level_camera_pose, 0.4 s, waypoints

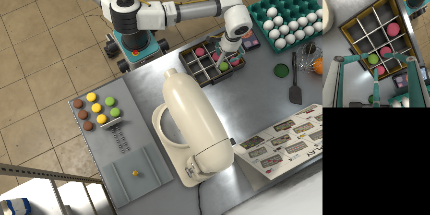R 228 1122 539, 0 100 0, 54 0 84, 57, tips 0 -35 199, 30 17 199, -31 17 199. Base. Camera 1189, -3 96 28, 100 3 0
R557780385500600500554500584057t500500500i500500500m500500500 B500500500

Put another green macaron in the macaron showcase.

R541772380500600500552500585057
